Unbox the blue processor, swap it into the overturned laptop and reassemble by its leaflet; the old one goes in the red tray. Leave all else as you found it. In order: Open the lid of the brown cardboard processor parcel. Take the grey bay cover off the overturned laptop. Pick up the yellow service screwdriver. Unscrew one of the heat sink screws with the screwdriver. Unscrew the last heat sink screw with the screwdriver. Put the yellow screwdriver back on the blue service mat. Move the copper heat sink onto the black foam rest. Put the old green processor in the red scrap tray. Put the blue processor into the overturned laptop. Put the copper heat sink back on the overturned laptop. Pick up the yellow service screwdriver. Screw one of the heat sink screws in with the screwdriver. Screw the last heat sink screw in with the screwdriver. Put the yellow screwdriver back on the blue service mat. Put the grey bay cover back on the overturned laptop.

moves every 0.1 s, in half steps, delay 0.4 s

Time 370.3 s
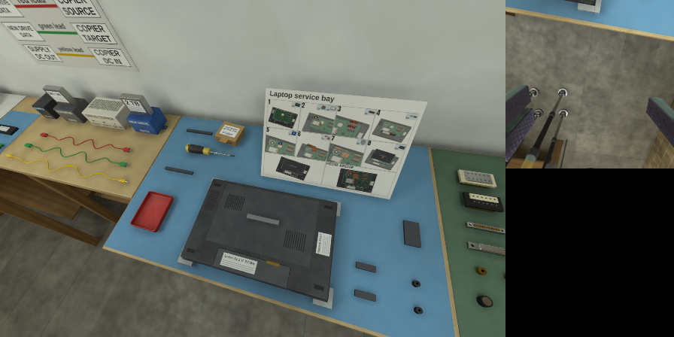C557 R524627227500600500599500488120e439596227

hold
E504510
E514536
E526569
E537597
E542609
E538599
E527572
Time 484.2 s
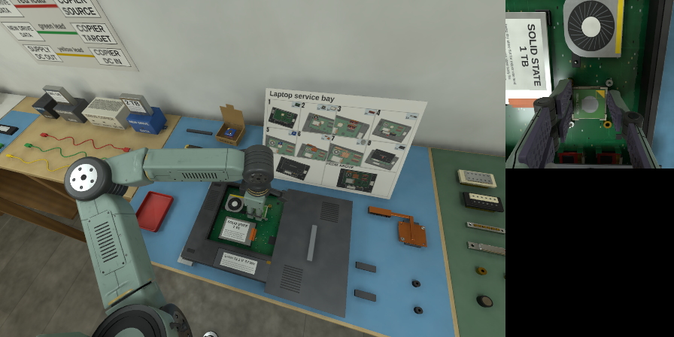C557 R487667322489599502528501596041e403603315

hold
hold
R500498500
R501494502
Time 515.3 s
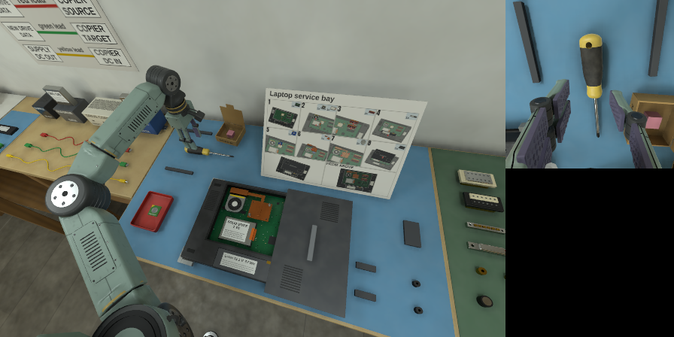C557 R429654389501600499529501596046e390610309

hold
R500502500
R497520499
R497540497500498500500
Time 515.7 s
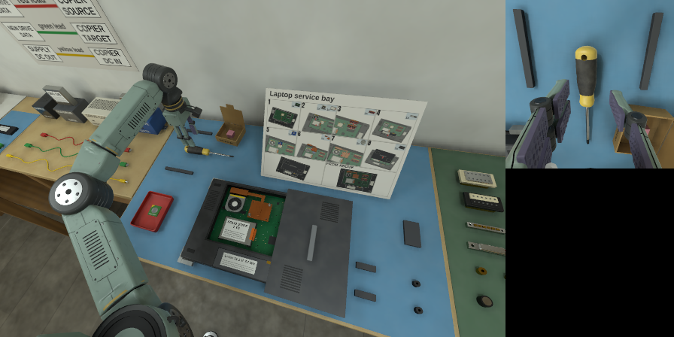C557 R427654390501600500526500597046e390610310

R496554495
R498558494
R499552498
R500542500
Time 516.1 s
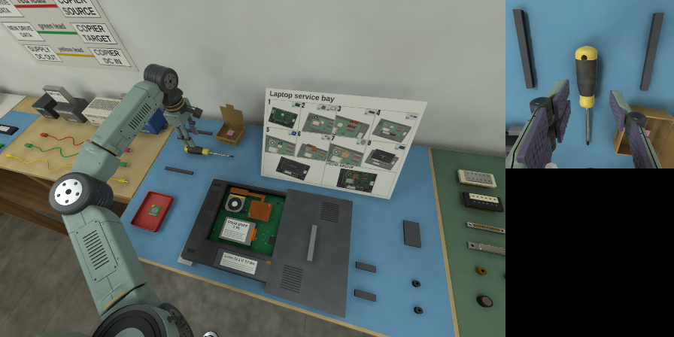C557 R427657390500600500526500597046e389612309

R500532500
R500524500
R500514500
hold
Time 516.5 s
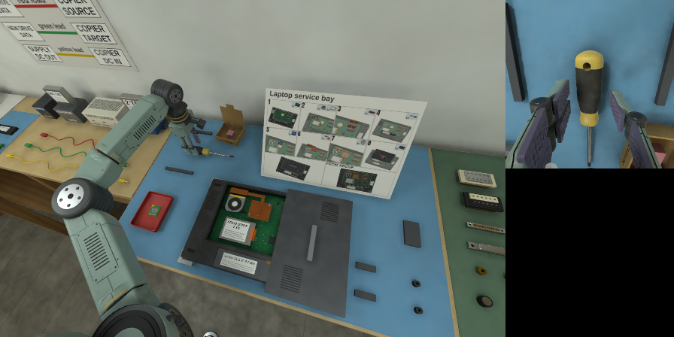C557 R427668390500600500525500597046e387617309

hold
R500498500500500500460
R500498500500500500460
R500500500500500500460
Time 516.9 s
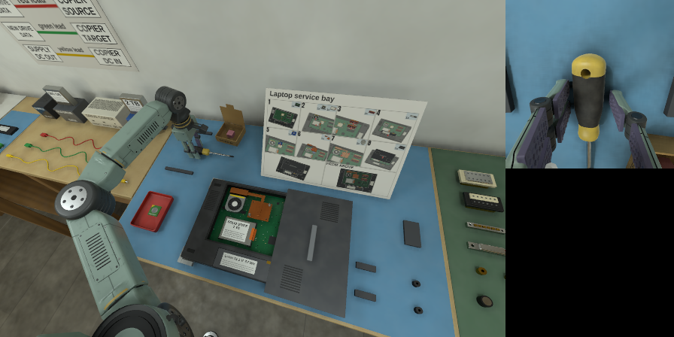C557 R427673389500600500525500597046e386619309

R500500500500500500460
hold
hold
hold
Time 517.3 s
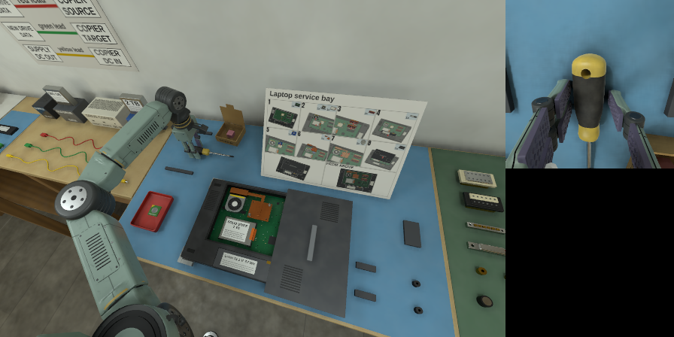C557 R427672389500600500525500597037e386619309

hold
hold
hold
R500494500
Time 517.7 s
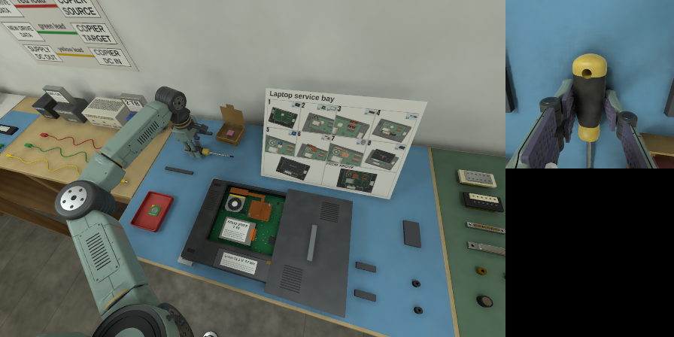C557 R427672389500600500525500597032e386619309

R500486500
R504468499501502502500
R509452497503506503500
R530432488507518508500
R548420479513532514500
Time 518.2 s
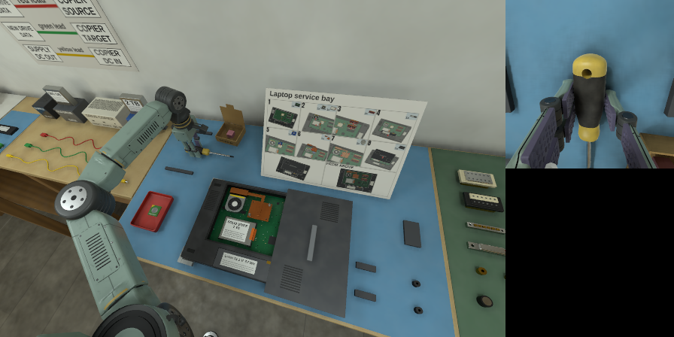C557 R427672389500600500525500597032e386618309

R567422473518544521500
R574428470519550525500
R578430469519552525500
R578430469519552523500
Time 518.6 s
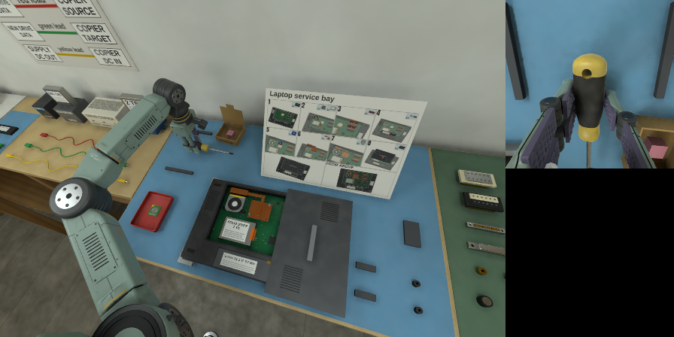C557 R431660388496600504534497594032e388610308

R577434467520550523500e520474502
R580438468522550522500e518484504
R588448467524552521500e520482504
R592462466525552519500e517502511
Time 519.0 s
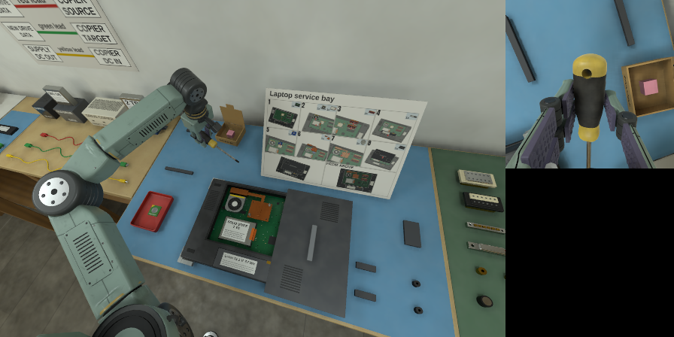C557 R447644381482596524567494574032e392598306

R596476465529552511500e509514514
R600490465530552507500e506514513
R604500464531554504500e510534524
R606506463531554504500e509542526
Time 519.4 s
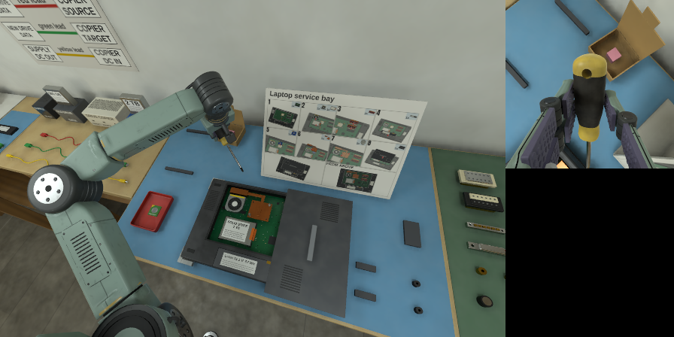C557 R465632374481586547590497543032e397595307

R598508466530548500500e511530519
R583506471525542500500e510516511
R567506475520534502500e508512510
R545504484513522500500
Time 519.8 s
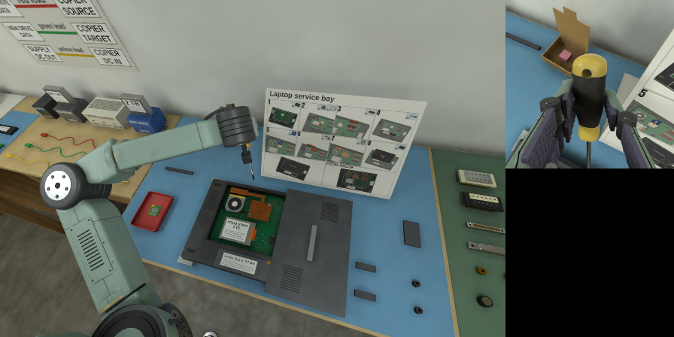C557 R487630366500572570600497503032e399601312

R521502493506512500500
hold
hold
hold
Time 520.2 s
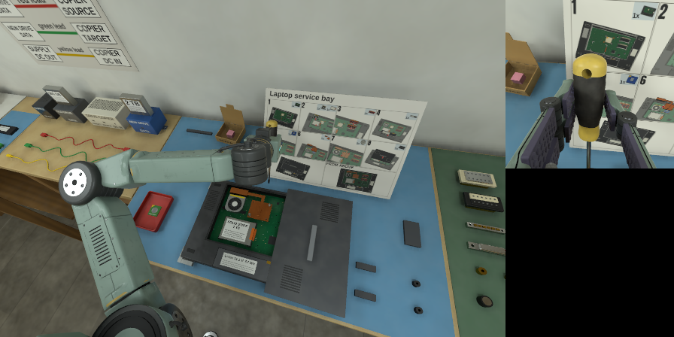C557 R503632360520559578597500475032e401604314

R501500502
hold
R499506498
R499520496
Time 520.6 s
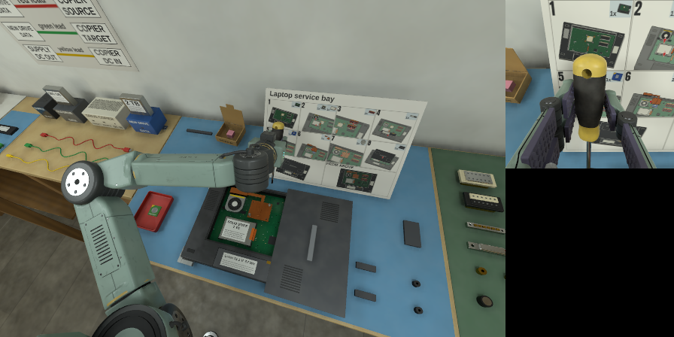C557 R505632359523557579596500472032e401604314

R498528494
R497526491
R494516483492500503500
R492502477480500505500
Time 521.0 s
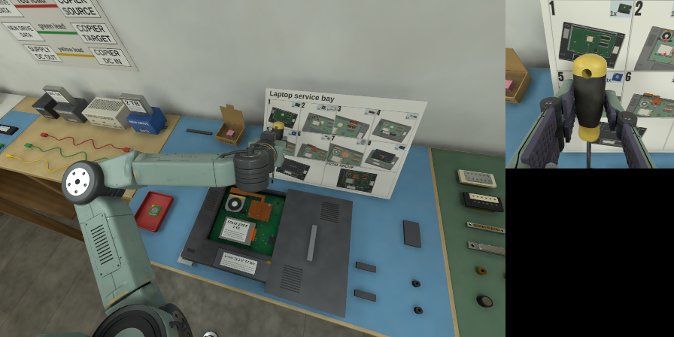C557 R505633359523557579596500472032e401605314

R493492479471500508500
R493490481465500510500
R497490484465500510500
R497490486466500512500
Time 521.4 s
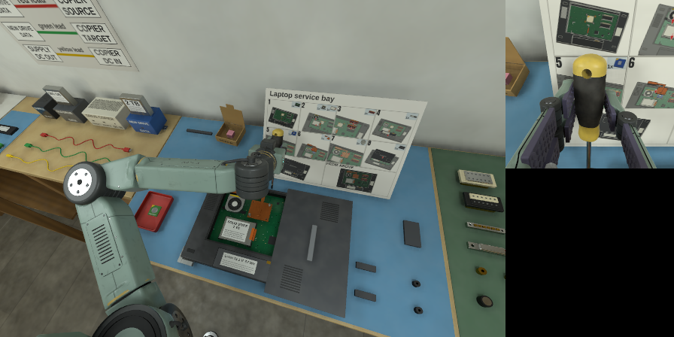C557 R504637357522560577596500472032e400605314

R498490488468500511500
R498492488469500509500
R497494486467500509500
R495494487465498510500
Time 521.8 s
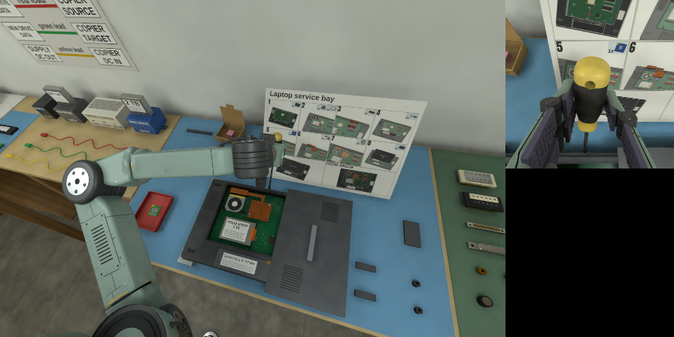C557 R503635353518578560596500472032e404602315

R495492487465498510500
R497494486467500509500
R497494486467500509500
R497494486467500509500
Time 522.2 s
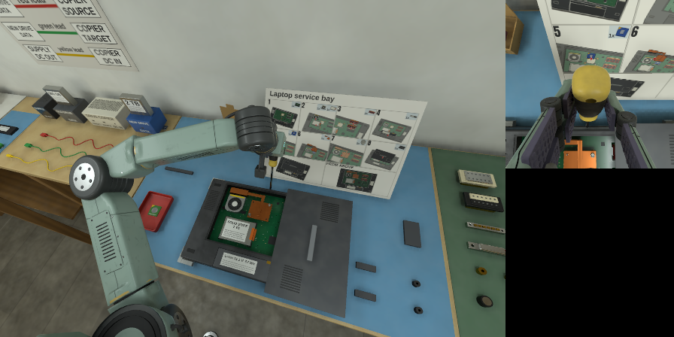C557 R502634351512591541596500472031e409601316

R495496487467500509500
R495496487467500509500
R495498487465500510500
R497498486465500510500e531492504
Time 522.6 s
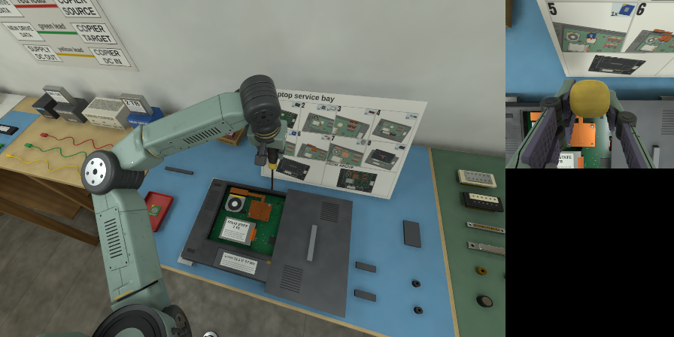C557 R502632348505598518596500472031e416601319

R497486484e513478494
R495464480504500499500e488468483
R489456468515500495500
R481464451515500495500
